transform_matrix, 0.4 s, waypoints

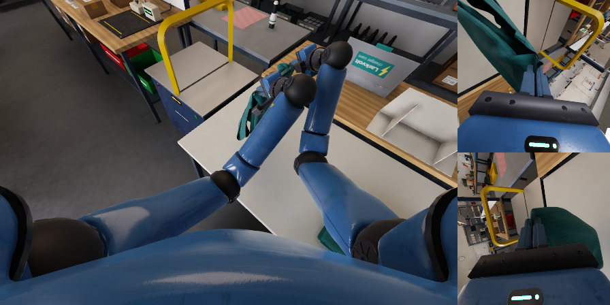R 747 -258 422, 77 18 -61, -47 -48 -74, 6. L 599 -116 422, 75 23 -62, 47 48 74, 7. Base. Head 0 60. Camera 98 1 846, 50 0 -87, 0 -100 0
right matrix: 0.428 -0.467 0.774 0.747 -0.857 -0.481 0.184 -0.258 0.286 -0.742 -0.606 0.422; gripper: 0.006
left matrix: -0.465 0.470 0.750 0.599 0.849 0.477 0.227 -0.116 -0.251 0.742 -0.621 0.422; gripper: 0.007
base: 0.000 0.000 0.000
head: 0.002 1.046

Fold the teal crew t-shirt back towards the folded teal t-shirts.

right matrix: 0.427 -0.465 0.776 0.746 -0.858 -0.479 0.185 -0.259 0.286 -0.744 -0.604 0.423; gripper: 0.004
left matrix: -0.464 0.469 0.752 0.598 0.849 0.476 0.228 -0.117 -0.251 0.744 -0.619 0.423; gripper: 0.006
base: -0.091 -0.052 0.002
